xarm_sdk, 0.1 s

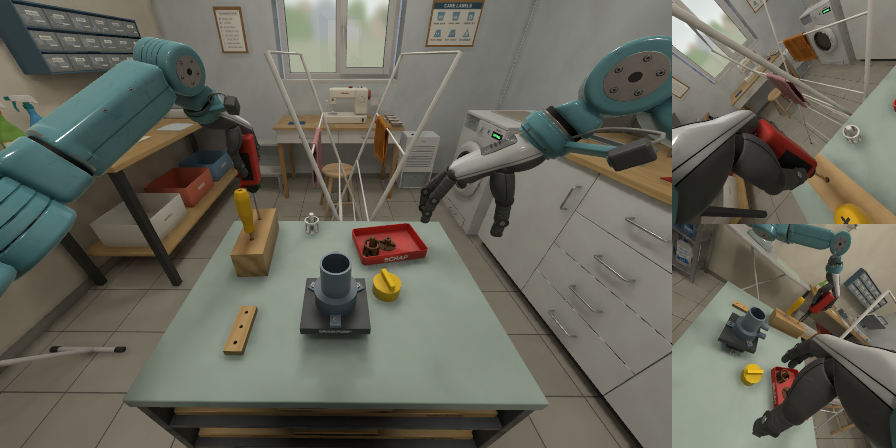R 515 -200 1065, 0 0 -100, 43 90 0, 89, tips 15 -5 124, 23 99 126, 7 99 125. L 722 205 1075, 0 -3 -100, -98 18 -1, 36, tips 23 -23 124, 22 -77 125, 5 -71 126. Base. Head 0 35. Camera 197 0 1283, 82 0 -57, 0 -100 0
right.set_servo_cartesian([515.4, -200.1, 1065.3, -179.9, -0.2, 154.8])
right.set_gripper_position(786)
right.move_thumb(15.3, -5.1, 124.2)
right.move_index(23.4, 98.8, 125.5)
right.move_middle(6.6, 98.6, 125.2)
left.set_servo_cartesian([721.7, 204.7, 1074.7, -179.6, -1.4, -100.3])
left.set_gripper_position(320)
left.move_thumb(22.5, -22.7, 124.0)
left.move_index(22.3, -76.5, 125.1)
left.move_middle(5.4, -71.2, 126.3)
base.move(0.0, 0.0, 0.0)
head.move(-0.1, 35.1)

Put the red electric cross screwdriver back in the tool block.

right.set_servo_cartesian([515.0, -200.2, 1065.5, -179.9, -0.2, 154.8])
right.set_gripper_position(784)
right.move_thumb(15.7, -4.3, 124.1)
right.move_index(23.5, 98.3, 125.5)
right.move_middle(6.7, 99.0, 125.1)
left.set_servo_cartesian([721.6, 205.2, 1050.8, -179.7, -1.4, -100.3])
left.set_gripper_position(190)
left.move_thumb(22.1, -46.6, 117.0)
left.move_index(22.2, -74.2, 124.9)
left.move_middle(6.0, -54.5, 120.6)
base.move(-0.1, -0.1, 0.0)
